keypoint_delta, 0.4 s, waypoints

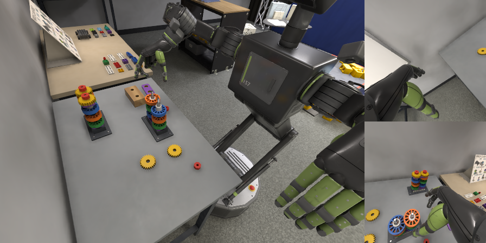R -93 349 570, -4 91 -41, -99 1 12, 75, tips 15 -7 124, 20 102 125, 5 66 117, -10 41 66, -21 39 59. L 221 256 121, 0 100 0, 85 0 53, 96, tips 15 12 123, 21 -106 124, 4 -106 125, -13 -107 122, -28 -104 102. Base. Camera 565, 5 71 70, 100 -7 0

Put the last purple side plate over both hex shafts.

R500500500521500497480500502t500494498i503505499m502540508r500500500l500500500 L500500500 B500500500
